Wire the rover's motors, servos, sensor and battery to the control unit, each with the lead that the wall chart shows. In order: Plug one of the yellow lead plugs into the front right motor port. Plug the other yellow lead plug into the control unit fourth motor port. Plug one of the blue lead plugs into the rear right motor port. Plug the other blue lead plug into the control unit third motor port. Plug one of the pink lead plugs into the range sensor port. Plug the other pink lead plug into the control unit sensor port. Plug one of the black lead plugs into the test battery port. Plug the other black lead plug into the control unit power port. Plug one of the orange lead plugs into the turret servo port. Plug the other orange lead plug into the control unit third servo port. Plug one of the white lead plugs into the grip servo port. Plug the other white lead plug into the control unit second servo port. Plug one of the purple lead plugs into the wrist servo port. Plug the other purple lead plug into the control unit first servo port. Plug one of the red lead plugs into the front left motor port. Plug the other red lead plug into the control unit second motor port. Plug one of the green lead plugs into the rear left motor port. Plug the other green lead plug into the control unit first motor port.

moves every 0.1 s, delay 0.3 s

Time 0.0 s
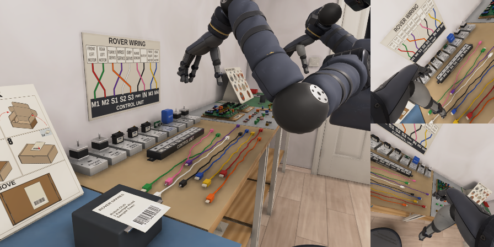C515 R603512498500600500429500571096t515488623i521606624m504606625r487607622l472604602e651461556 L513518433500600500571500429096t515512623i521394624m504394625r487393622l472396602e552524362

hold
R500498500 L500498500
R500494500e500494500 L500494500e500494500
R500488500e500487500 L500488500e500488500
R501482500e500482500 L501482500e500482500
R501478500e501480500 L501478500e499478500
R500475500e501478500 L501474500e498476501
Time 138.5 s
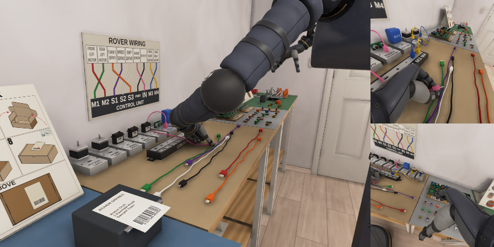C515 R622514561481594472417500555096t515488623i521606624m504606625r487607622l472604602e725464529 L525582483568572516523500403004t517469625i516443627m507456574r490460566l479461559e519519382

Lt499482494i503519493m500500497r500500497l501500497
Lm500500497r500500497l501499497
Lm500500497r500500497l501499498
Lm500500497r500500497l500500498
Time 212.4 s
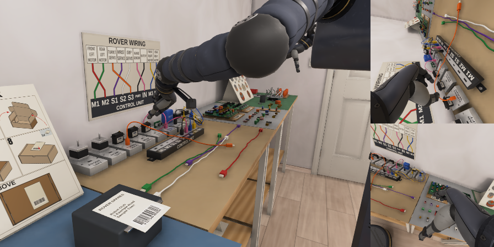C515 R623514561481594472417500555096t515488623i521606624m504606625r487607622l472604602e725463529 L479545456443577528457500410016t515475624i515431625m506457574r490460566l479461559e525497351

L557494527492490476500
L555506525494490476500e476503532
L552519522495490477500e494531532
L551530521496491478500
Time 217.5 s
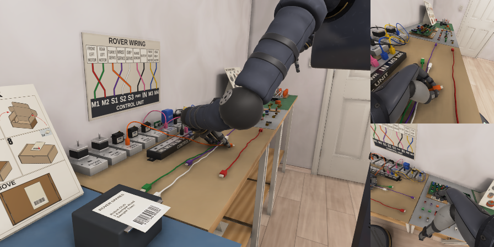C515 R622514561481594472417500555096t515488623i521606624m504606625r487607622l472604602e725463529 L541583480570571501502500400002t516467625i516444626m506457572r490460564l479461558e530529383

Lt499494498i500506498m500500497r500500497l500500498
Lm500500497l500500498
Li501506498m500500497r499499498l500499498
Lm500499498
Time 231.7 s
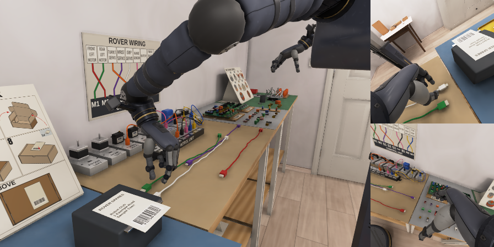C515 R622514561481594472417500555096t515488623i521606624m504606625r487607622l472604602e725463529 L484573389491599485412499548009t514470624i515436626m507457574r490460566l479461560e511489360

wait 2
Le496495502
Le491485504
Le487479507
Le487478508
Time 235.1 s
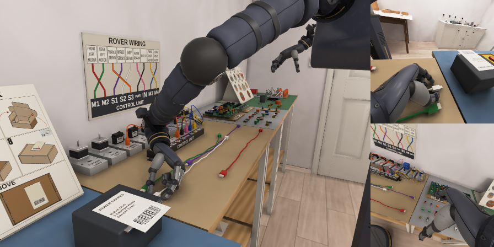C515 R622514561481594472417500555096t515488623i521606624m504606625r487607622l472604602e725464529 L484583387469571436410500543015t515474624i515432626m507457574r490460566l479461560e508504378

Lt499494500i500506500
L500501500i500506500
Lt499495500i501507500
Lt499494499i501507499
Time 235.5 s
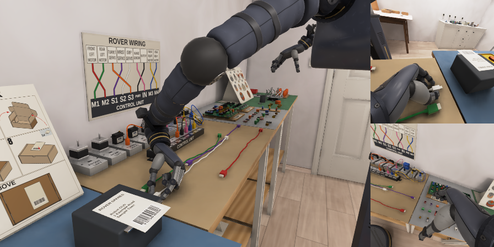C515 R622514561481594472417500555096t515488623i521606624m504606625r487607622l472604602e725464529 L484583387469571436410500543007t516470625i516438626m507457574r490460566l479461560e508504378

Lt499496498i501505498
Lt499490497i501509497m500500498r500500499l500500499
Lt500485495i502514494m500500497r500500497l501500497
Lt500484495i502515494m500500497
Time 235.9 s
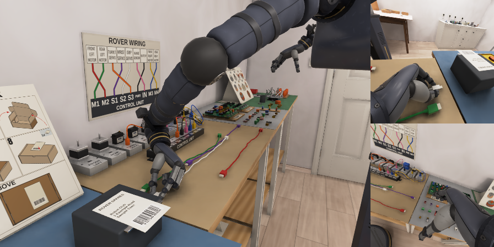C515 R622514561481594472417500555096t515488623i521606624m504606625r487607622l472604602e725464529 L484583387469571436410500543002t516467625i516443626m507457574r490460566l479461560e508504378

Li503515494m500500497r500500497l501499497
Lm500500497r500500497
Lm500500497l500500498
Lm500500497r500500497l500500498
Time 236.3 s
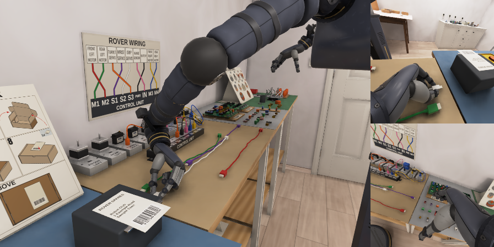C515 R622514561481594472417500555096t515488623i521606624m504606625r487607622l472604602e725464529 L484583387469571436410500543001t516466625i516444626m507456571r490460563l479461556e508504378

hold
Lm500500497r500499497l500499498
hold
L500497500m500500497l500499498
L500491500m500499498r500499499
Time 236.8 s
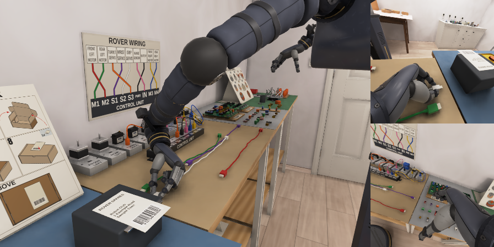C515 R622514561481594472417500555096t515488623i521606624m504606625r487607622l472604602e725464529 L484583387469571436410500543001t516466625i517444626m507456567r490460559l479460554e508504378

L500483499t501486496i501513496l500499499e493484495
L500476499t501491497i500508497m500499499r499499499e489475494
L500478500t502493498i501507498m499500500
L500488500t502492498i502509497m500500501r500499500l500500501
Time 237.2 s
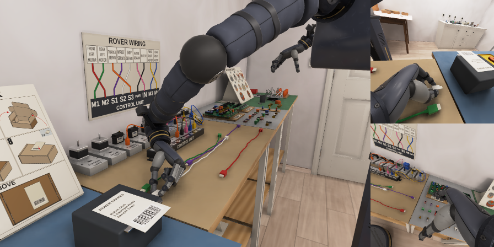C515 R622514561481594472417500555096t515488623i521606624m504606625r487607622l472604602e725464529 L484581387469571436410500543002t515466624i517444626m507456563r490458557l478459551e508503378

Lt501492498i501508497
Lm500500501r500500501l501501501
Lt501492498i501508498
Lm500500501
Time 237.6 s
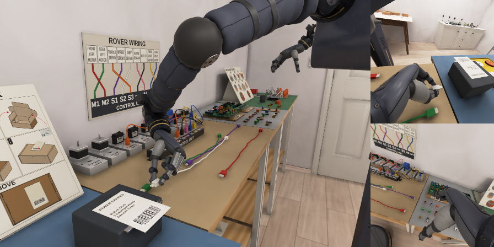C515 R622514561481594472417500555096t515488623i521606624m504606625r487607622l472604602e725464529 L484573387469571436410500543002t516466625i517443626m507455564r490458557l478458552e505496375

L500493500
L500482500
L499469505503497499500
L497460515507493498500
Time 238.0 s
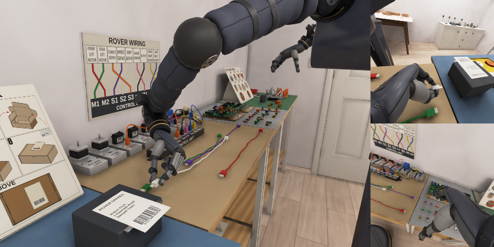C515 R622514561481594472417500555096t515488623i521606624m504606625r487607622l472604602e725464529 L484573387470571436410500543002t516466625i516443626m507455565r490458557l479459552e504495375

L495453528511489498500t501491498i501509497
L493450538515485497500t502489497i502511496m500500499
L492450545518482496500t502488496i502512495r500499499l500499499e492478504
L491453549520481496500t502486496i502513495m500500498e493482506
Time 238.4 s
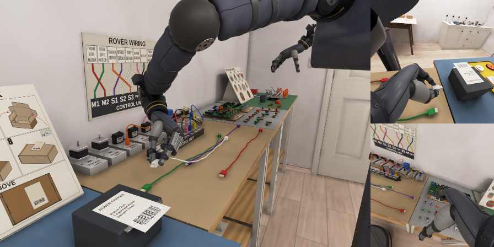C515 R622514561481594472417500555096t515488623i521606624m504606625r487607622l472604602e725464529 L483557393476577441406498535002t516466625i516443626m507455565r490458557l479459552e502485373

L491459552522480498500t501485495i502515495r500499499
L491466555524478500500i502515494
L492474559525477502500r500500499
L492482561526476504500
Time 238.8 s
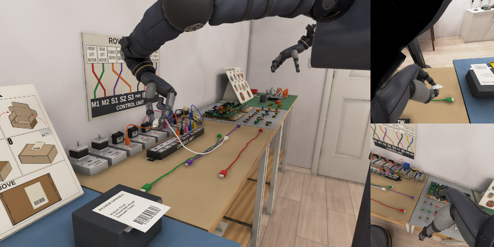C515 R622514561481594472417500555096t515488623i521606624m504606625r487607622l472604602e725464529 L481540411492590458401496512002t517466625i516443626m507455563r490457557l478458552e500478374

L492490562526476506500
L493497562526475508500
L494502562526475510500
L494504563526476511500
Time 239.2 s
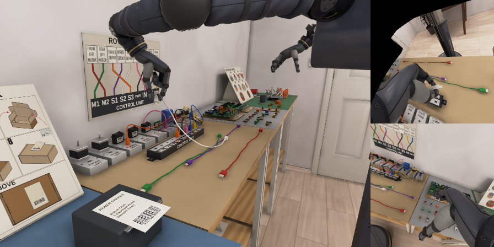C515 R622514561481594472417500555096t515488623i521606624m504606625r487607622l472604602e725464529 L477529441495600495404494473002t516466625i516443626m507455563r490457556l478458551e498479376

L494508563525476513500e502504497
L494512564523475515500
L495515559521477515500
L497518550518481514500
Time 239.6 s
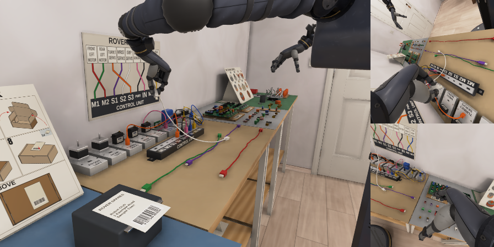C515 R622514561481594472417500555096t515488623i521606624m504606625r487607622l472604602e725464529 L475530465480595522418496443002t516466625i516443626m507455563r490457556l478458551e499479375

L498521542515483513500e503526514
L499530537513486511500e506533518
L500546532511489509500
L500557522507492506500
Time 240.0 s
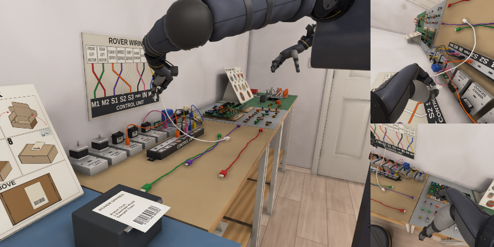C515 R622514561481594472417500555096t515488623i521606624m504606625r487607622l472604602e725464529 L471537490450579535443500418002t516466625i516443626m507455563r490457556l478458551e500490379

L501558510
L501549502501499502500
L501538499
L501526499
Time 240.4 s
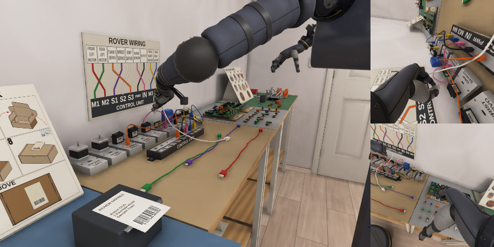C515 R622514561481594472417500555096t515488623i521606624m504606625r487607622l472604602e725464529 L470555500439571536452504412002t516466625i516443626m507455563r490457556l478458551e505503386

L500514500t501489497i502511497l500500499
L500506501t501493498i501507498
L500502500m500500501r500500501l500501501
hold
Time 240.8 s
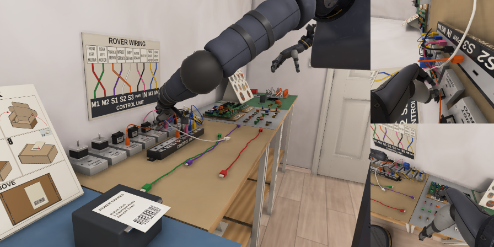C515 R622514561481594472417500555096t515488623i521606624m504606625r487607622l472604602e725464529 L470569500438570537452504412002t516466625i516443626m507455563r490457556l478458551e508510389

Lm500500502
L500500500
hold
hold
hold
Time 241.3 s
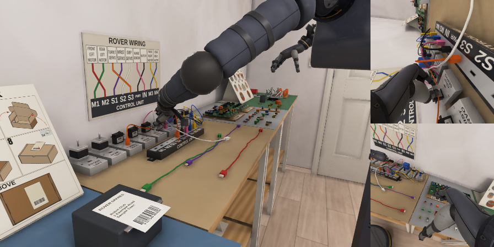C515 R622514561481594472417500555096t515488623i521606624m504606625r487607622l472604602e725464529 L470570500438570537452504412002t517466625i516443626m507455565r490457557l478459552e508511390

hold
hold
L500499500
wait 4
L501503500501500501500
L501505500502499502500
L501506499
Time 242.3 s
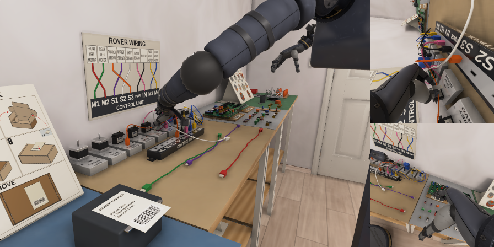C515 R622514561481594472417500555096t515488623i521606624m504606625r487607622l472604602e725464529 L470570500438570537452504412002t517466625i516443626m507455565r490457557l478459552e508510390

L500505499
L500504500501500500500
L500503500t499493498i501508497r500501501l501500501
L499503499501500499500
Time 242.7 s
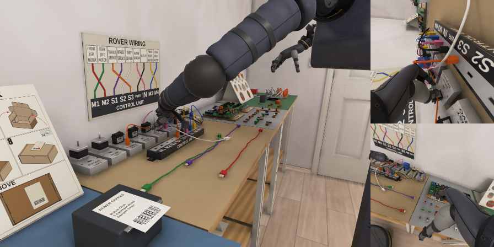C515 R622514561481594472417500555096t515488623i521606624m504606625r487607622l472604602e725464529 L471572500437568537453505412002t517466625i516443626m507455565r490457557l478459552e510513390

L499503499502500499500
hold
Lt501492498i501509498
Lt502490497i502510497m500500499r500499499l500500499
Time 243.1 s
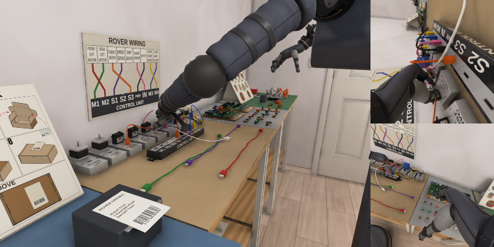C515 R622514561481594472417500555096t515488623i521606624m504606625r487607622l472604602e725464529 L471573500437568538453506412002t516466625i516443626m507455565r490458558l478459553e509512390

Lt502489497i502512496
Lt502488496i502513495m500500498r499499498l500499499
Lt502486496i502514495l500499499
Lt502484495i503516494
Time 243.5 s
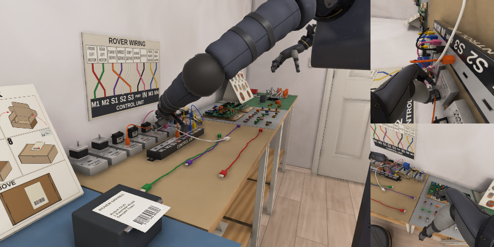C515 R622514561481594472417500555096t515488623i521606624m504606625r487607622l472604602e725464529 L470573500437567539453508412002t515466625i516443626m507455565r490458558l479459553e509512390

L500502499500500499500t503474489i505526488m500500501
L499503499501500499500t505465482i508535480
L499504499501499499500m499500500
L499505499501499499500t505466483
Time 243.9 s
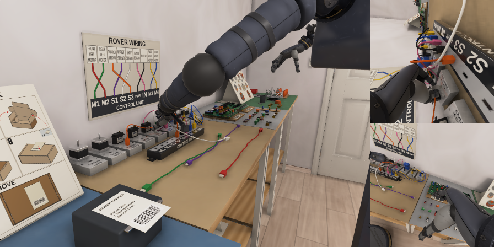C515 R623514561481594472417500555096t515488623i521606624m504606625r487607622l472604602e725464529 L470573500437567539453508412001t516466624i516443626m507455563r489457556l478458551e509511390

L500505498501499499500m500500499
hold
L499504499
hold
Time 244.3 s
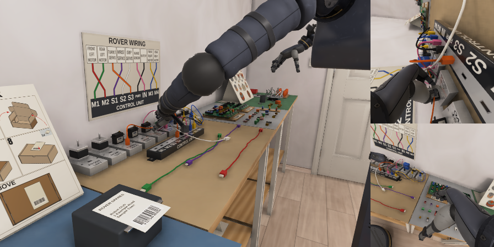C515 R623514561481594472417500555096t515488623i521606624m504606625r487607622l472604602e725464529 L470573499438567540454510412000t515464624i516443626m506455563r489457556l478458551e509511390

hold
L499505500499500500500
L499507500498499500500
L500509499497499501500
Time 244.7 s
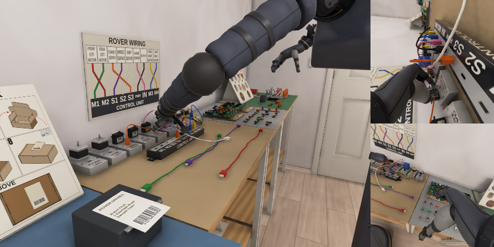C515 R623514561481594472417500555096t515488623i521606624m504606625r487607622l472604602e725464529 L470573499438567541454511412000t515464624i516443626m507455563r489457556l478458551e509511389

L500509499497498501500
L499510499
L498511499497499500500
hold
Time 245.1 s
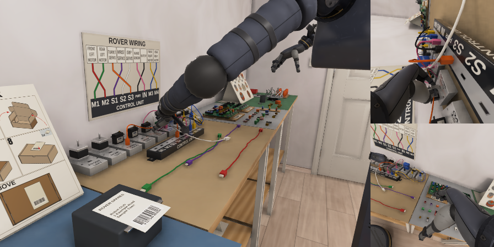C515 R623514561481594472417500555096t515488623i521606624m504606625r487607622l472604602e725464529 L470574500437567539455510411000t515464624i516443626m507455563r489457556l478458551e510513390

L498510498498499499500t508467484
hold
hold
L498511497
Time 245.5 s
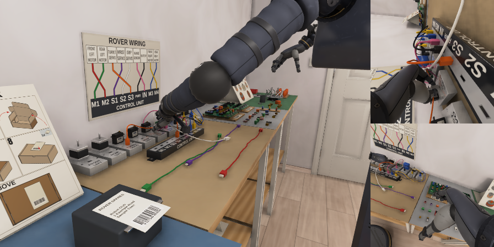C515 R623514561481594472417499555096t515488623i521606624m504606625r487607622l472604602e725464529 L470574500436567537456507410000t514464624i516443626m507455563r489457556l478458551e512516390

L498513497498499499500
L498513497498498499500
L498512496
hold
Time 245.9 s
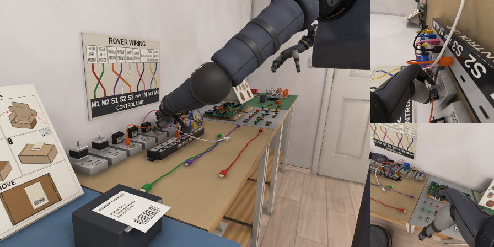C515 R623514561481594472417499555096t515488623i521606624m504606625r487607622l472604602e725464529 L470575500436567537457508410000t514464624i516443626m507455563r489457556l478458551e513516390

L498512496498499500500
Lt510467484
hold
hold
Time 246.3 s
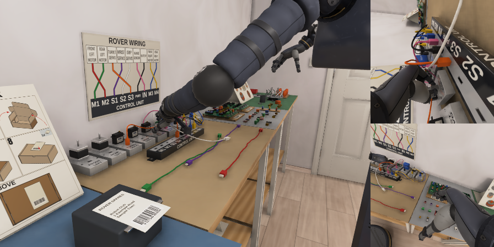C515 R623514561481594472417499555096t515488623i521606624m504606625r487607622l472604602e725464529 L470575500435567536458508410000t514464624i516443626m507455563r489457556l478458551e515518390

L497513496500499498500
L497515496
L498515497495499500500t506467483i508536479
L498516497491499501500
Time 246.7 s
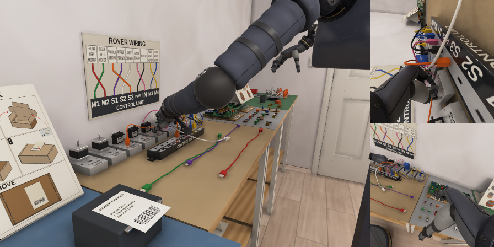C515 R623514561481594472417499555096t515488623i521606624m504606625r487607622l472604602e725464529 L470576500435566536459509409000t514463624i516443626m507455563r489457556l478458551e515519390

L497515497494499500500
L497513496500499498500
hold
hold
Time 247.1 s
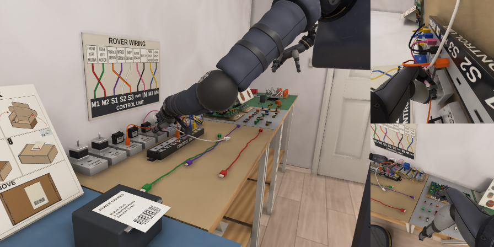C515 R623514560481594472417499555096t515488623i521606624m504606625r487607622l472604602e725464529 L470576499433567533459504409000t511462623i516442626m507455563r489457556l478458551e517521391

hold
L497510498497501499500t505483494i504521492
L498508499497503499500t501500500i500501500
L499506500497504500500t500502500i499499500
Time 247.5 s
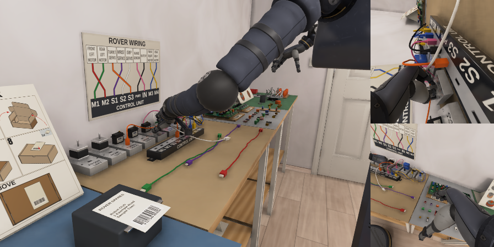C515 R623514560481594472417499555096t515488623i521606624m504606625r487607622l472604602e725464529 L470576499434567534460507409000t510462623i516441626m507455563r489457556l478458551e517521391

L500504500497504500500t500502500i499498500
L499502500t500503500i499497500
L500501500t501507500i499492499m500500502r500501502l500501501
L503498499t503510501i499489499m500503504r500500504l501502505
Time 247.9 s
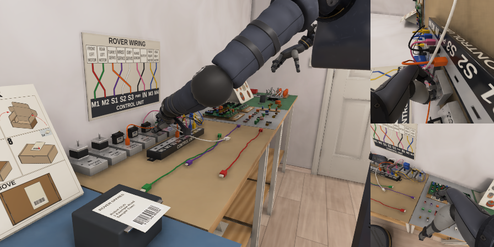C515 R623514561481594472417500555096t515488623i521606624m504606625r487607622l472604602e725464529 L470577499435567536456505410002t510465623i515440626m507455563r489457556l478458551e514518391

L508492496500501500500t504507501i500490499m500500505r500501504l500501503
L516479491500502500500i500497500m500500503r501503504l501502503
L524468486499502500500i501502500m500500506r501502504l501502503
L532459484498500500500i500503500m499500506r500501505e515503472
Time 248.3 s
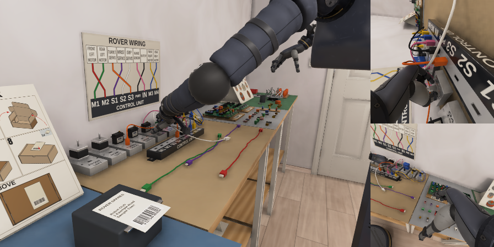C515 R622514561481594472417500555096t515488623i521606624m504606625r487607622l472604602e725464529 L472576499436568536455504411016t513474624i515429625m507457567r490458560l478460555e513516389

L538455484497497499500t501500500m500500502
L543455489496491493500m500500502l500500501
L545457497495484487500l500500501
L543461503495478482500
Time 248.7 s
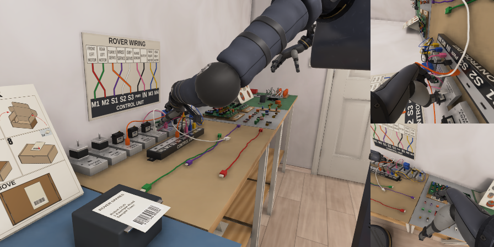C515 R622514561481594472417500555096t515488623i521606624m504606625r487607622l472604602e725464529 L485560492436569534454502411016t514475624i515431625m506456573r490460565l479462558e518517378

L541466507495475479500l500499501
L541475510497475478500
L541485510498475477500
L541497509500474477500
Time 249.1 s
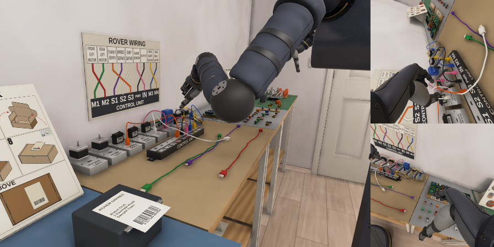C515 R622514561481594472417500555096t515488623i521606624m504606625r487607622l472604602e725464529 L501545491445582516477504403016t515475624i515431625m507457574r490460566l478462559e525524382

L540507508502475478500
L540520508505475479500
L539530507506475479500
L538539506507476480500e548513491
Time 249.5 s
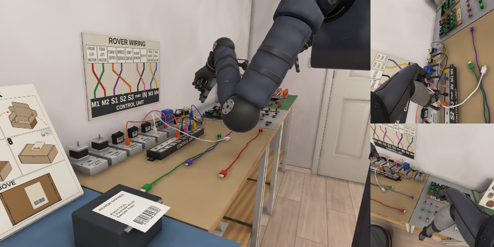C515 R622514561481594472417500555096t515488623i521606624m504606625r487607622l472604602e725464529 L519541494473596499516504401015t515475624i515431625m507457574r490460566l478461559e534536401

L535543504508477481500e533506480
L527544503506482486500e520502477
L518542502504489491500e517501483
L509535501502495495500
